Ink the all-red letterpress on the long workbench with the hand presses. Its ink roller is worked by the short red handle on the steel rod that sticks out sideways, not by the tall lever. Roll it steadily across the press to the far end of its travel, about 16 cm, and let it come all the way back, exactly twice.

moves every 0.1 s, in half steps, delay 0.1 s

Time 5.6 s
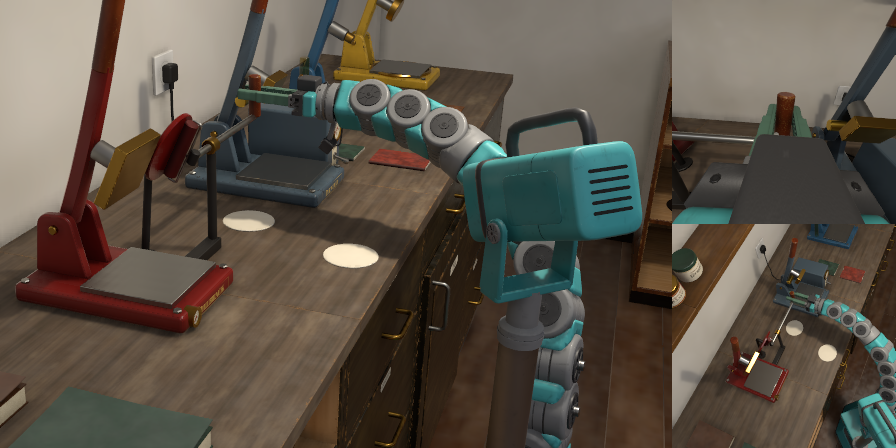C522 R464608657405500532532500595021e576627598

R483498446
R482498445
R482498442
R482498442
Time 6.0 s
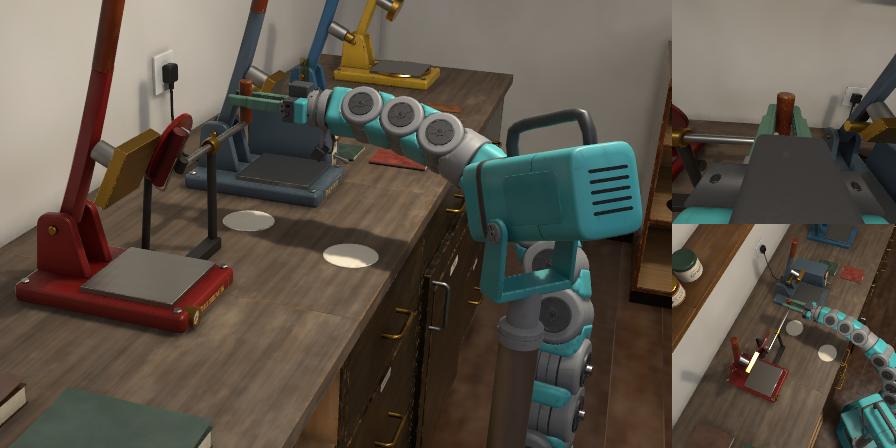C522 R461608646406500533533500594021e576624590

R482498442
R480498441
R480498441
R482498442
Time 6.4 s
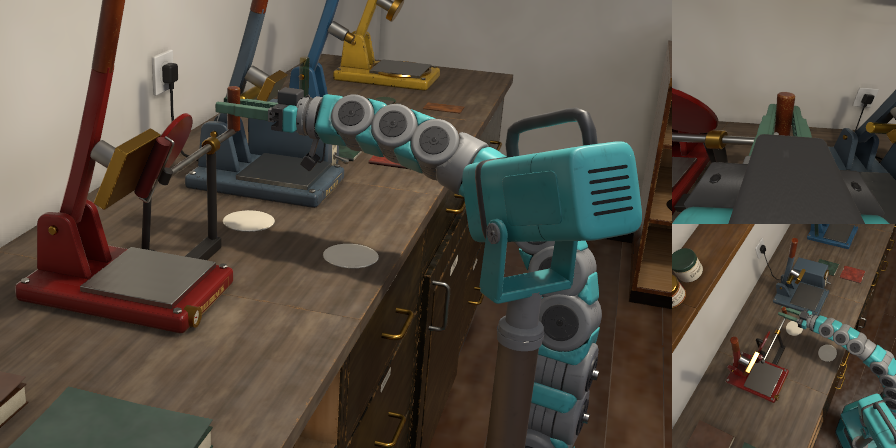C522 R457608634406500533533500594021e575622581

R483498446
R485498450
R486498460
R490498470
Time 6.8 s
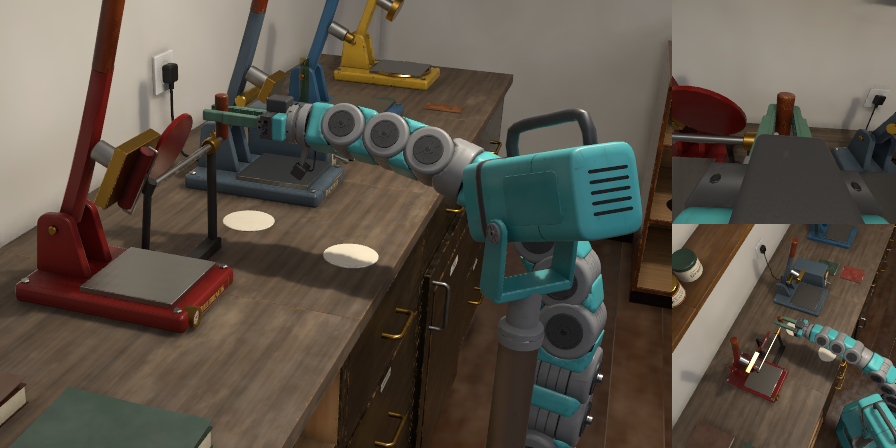C522 R453608623406500533533500594021e572621572

R496498484
R499498493
hold
hold
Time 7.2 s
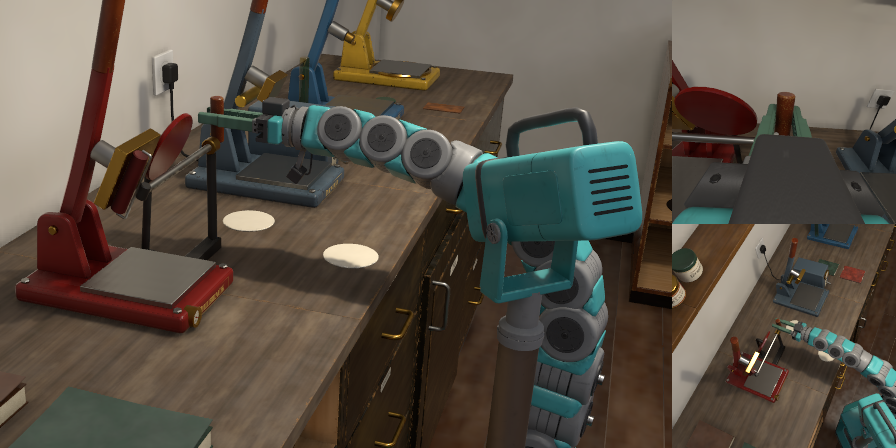C522 R452608619405500533533500595021e572621570

R503498503
R506498514
R511498531
R515498544
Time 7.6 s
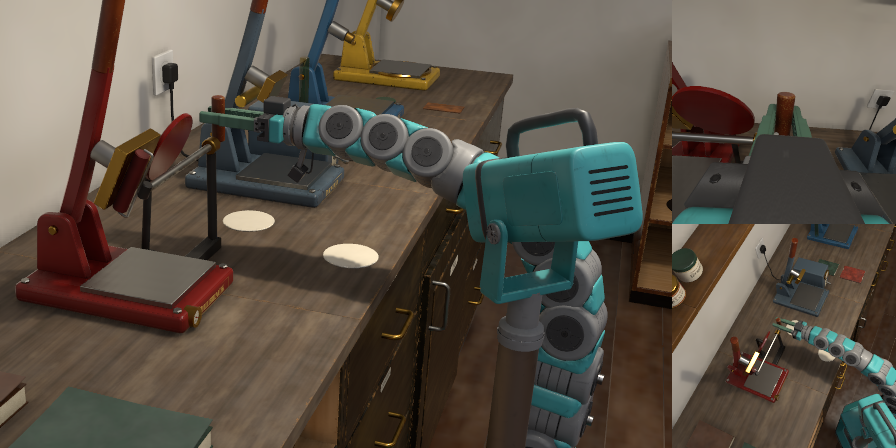C522 R453608621405500532532500595021e572621571

R518498552
R521496555
R520496557
R521496558
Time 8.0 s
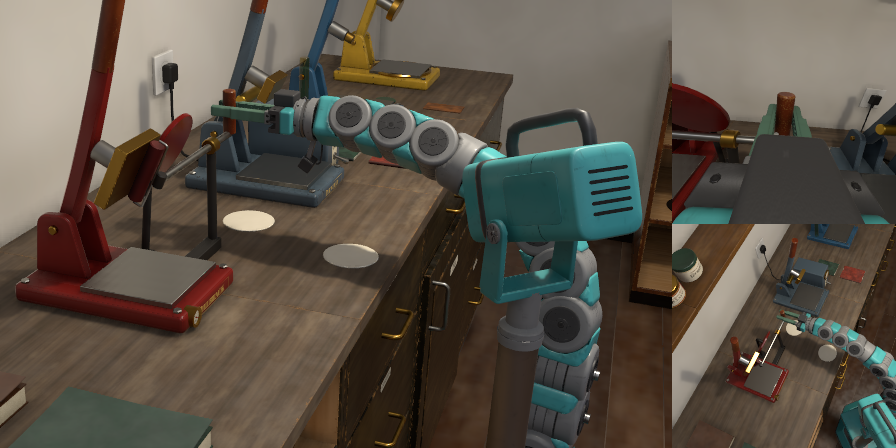C522 R456608632405501531531500595021e574622580

R521496558
R521496558
R521496555
R521496555
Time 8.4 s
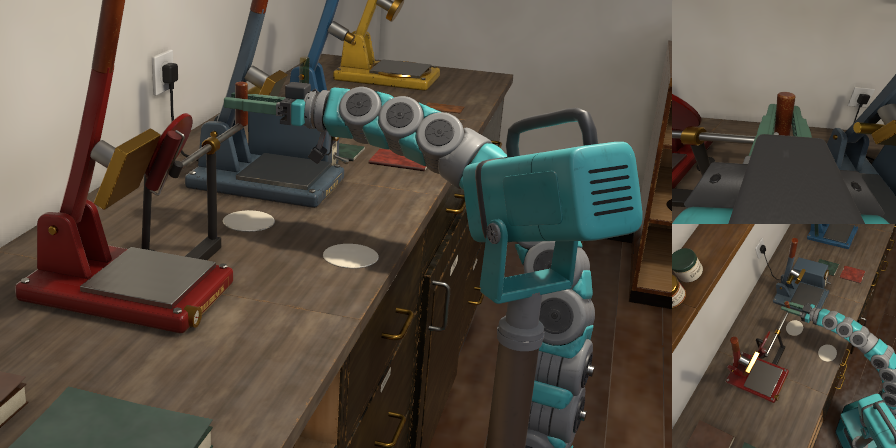C522 R460608645405501530530500595021e576624590

R520496554
R520496551
R515498541
R511498528
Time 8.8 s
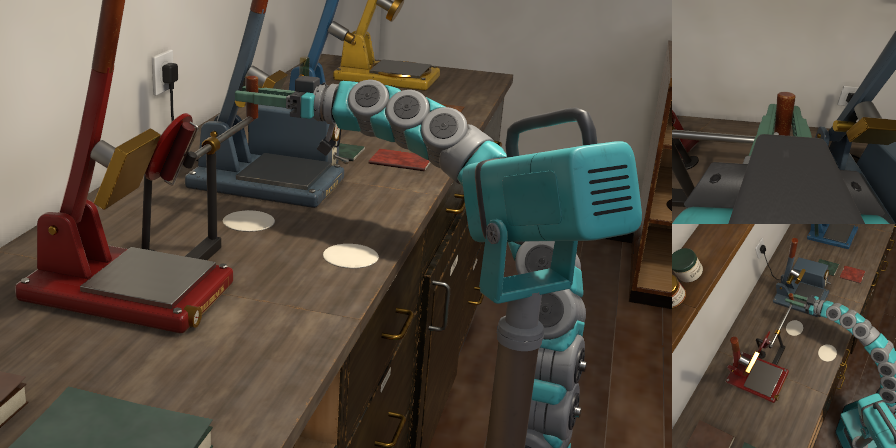C522 R464608656405501530530500595021e576627599

R507496516
hold
R500496494
R496498484
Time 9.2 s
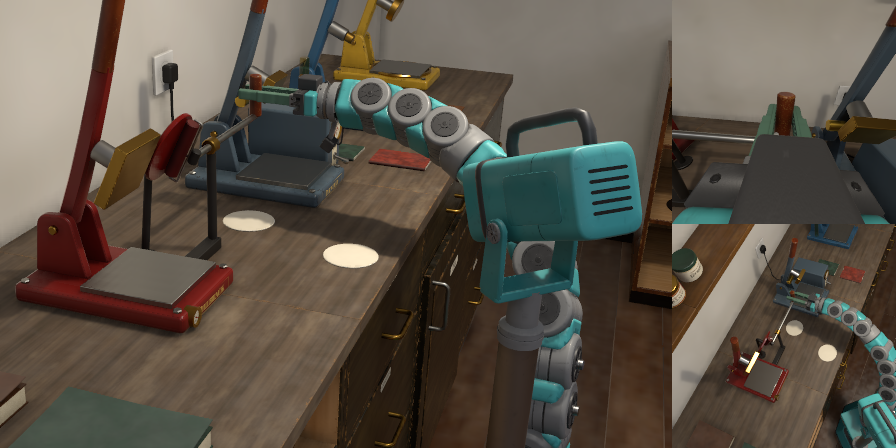C522 R465608658405501531531500595021e576628600

R492498469
R487498456
R485498448
R482498445
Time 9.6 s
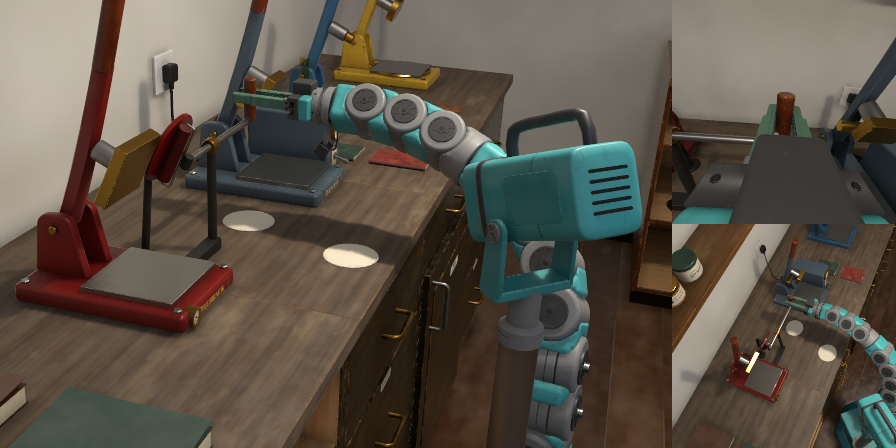C522 R462608651405499532532500595021e577626595

R482498442
R482498442
R482498445
R482498442
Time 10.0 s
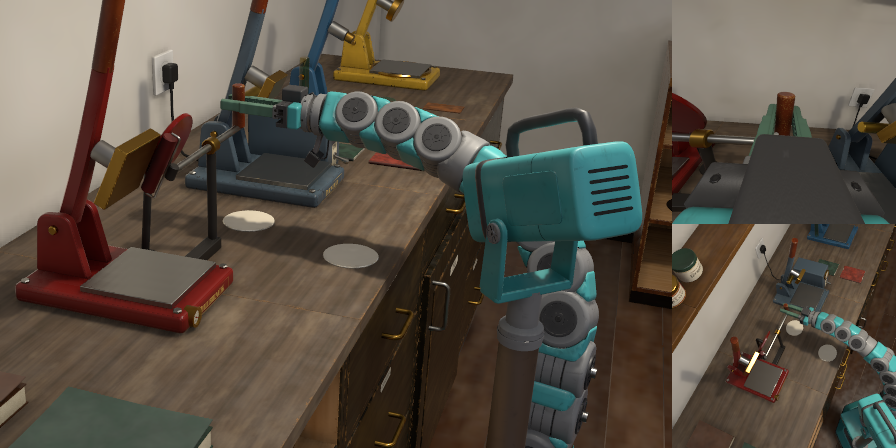C522 R458608639406500533533500594021e576624586

R480498441
R482498442
R483498446
R485498450
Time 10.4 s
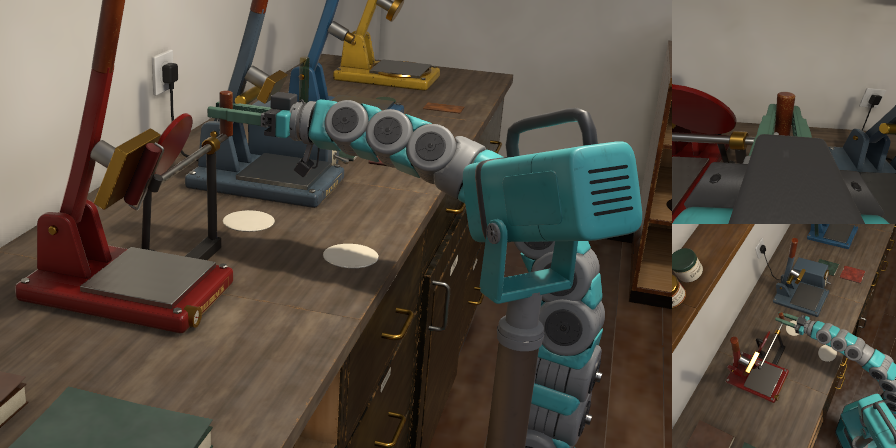C522 R454608627406500533533500594021e574622577

R487496462
R492496472
R496496484
hold
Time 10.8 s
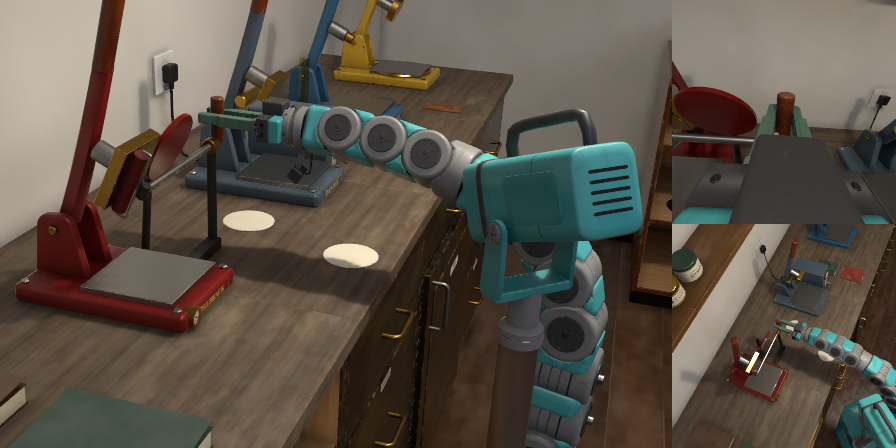C522 R452608619406500533533500594021e572621570

R503496503
R506496514
R511496531
R517496545
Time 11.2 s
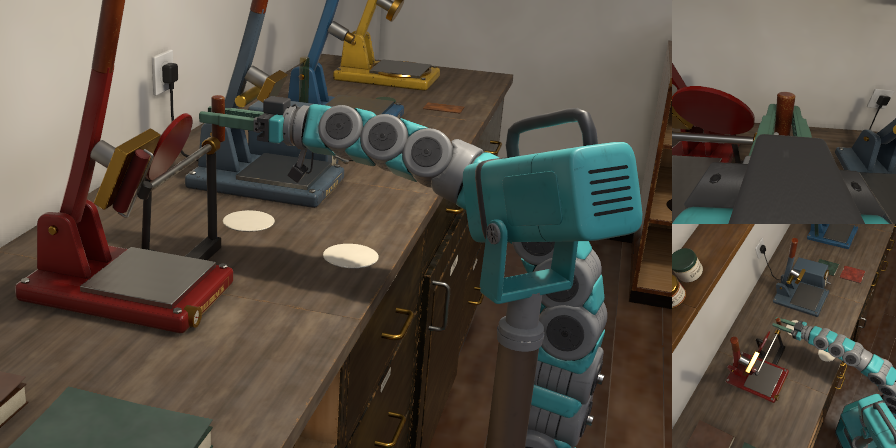C522 R453608621405500532532500595021e572621571

R520496554
R521496558
R521496558
R521496558
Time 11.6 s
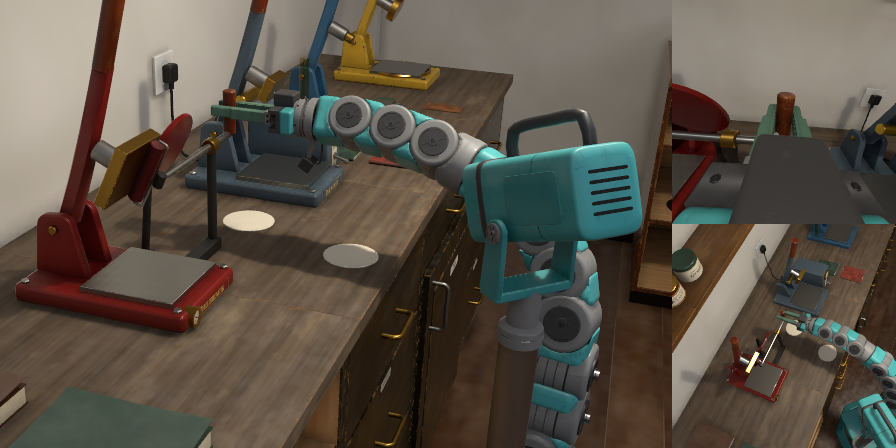C522 R456608633405501531531500595021e574622581

R521496558
R522496559e503508534
R522496559
R521496558
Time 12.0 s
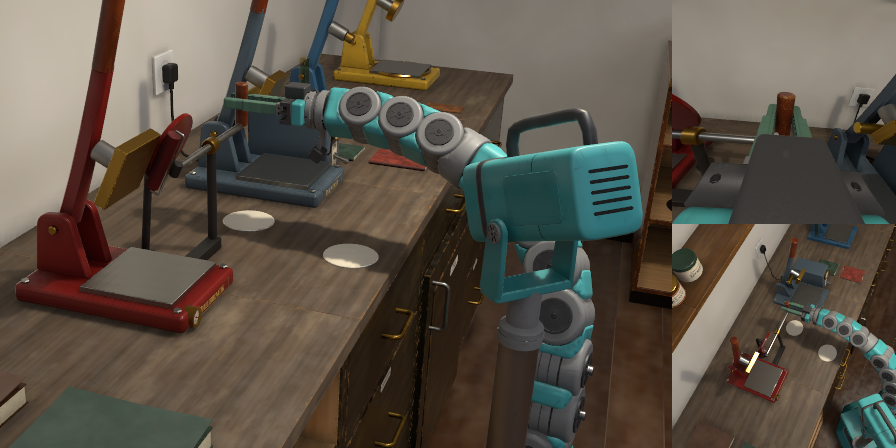C522 R460608645405501530530500595021e576624590

R521496555
R520496551
R515496541
R513496530
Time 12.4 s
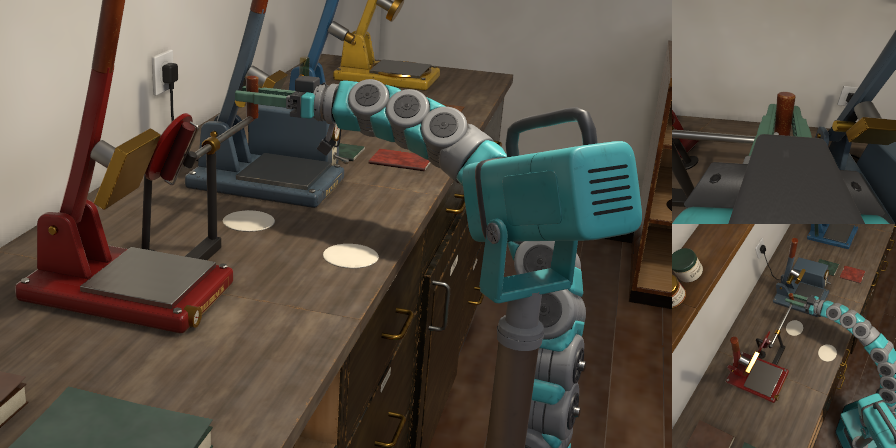C522 R464608656405501530530500595021e576626597

R507496516
R504498507
hold
hold
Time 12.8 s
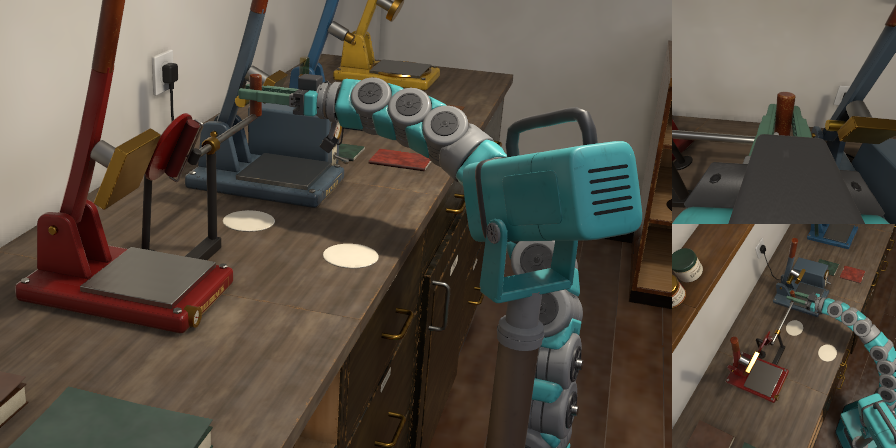C522 R465608658405501531531500595021e576627600

R501498501499502501537
hold
hold
hold
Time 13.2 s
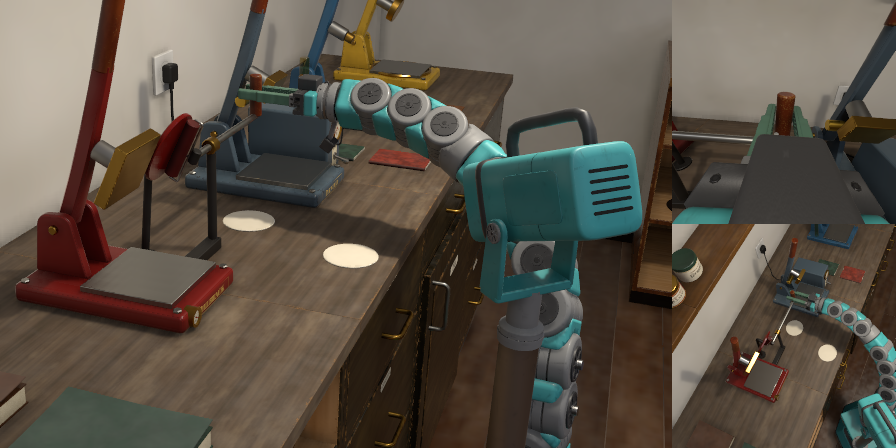C522 R465608659405500531531500595028e576627600

R506496500
hold
hold
hold
